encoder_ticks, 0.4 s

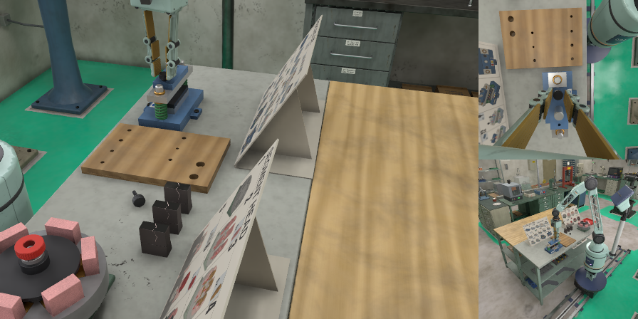R joints 49 12 126 1 42 140, 374 -395 1010, 0 1 -100, 17 98 1, 33. Torso joints 15. Base. Camera -727 -860 1515, 81 18 -56, 24 -97 2
2609,2186,3482,2057,2530,3642,33,15,0,0,2048

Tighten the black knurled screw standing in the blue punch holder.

2607,2185,3484,2053,2527,3209,33,14,0,0,2048
